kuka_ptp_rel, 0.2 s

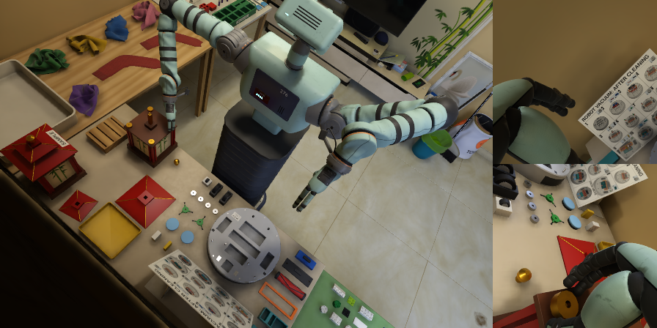R joints -1 93 -58 124 10 -9 51, 223 -347 194, 1 0 -100, 75 67 0, 34, tips 13 15 104, 20 62 105, 6 62 105. L joints 11 138 10 122 135 -61 57, 365 292 641, 1 0 -100, -100 -1 -1, 81, tips 13 10 103, 18 -89 104, 3 -90 105. Torso joints 438. Base. Camera 816 234 1320, -51 -15 -85, -59 77 22

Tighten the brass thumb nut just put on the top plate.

R: PTP_REL {A1 22.48, A2 1.34, A3 -24.31, A4 -2.35, A5 0.09, A6 8.00, A7 -9.16}
R: GRIP(33.4)
L: PTP_REL {A1 -0.04, A2 0.05, A3 0.05, A4 0.00, A5 0.02, A6 0.02, A7 0.02}
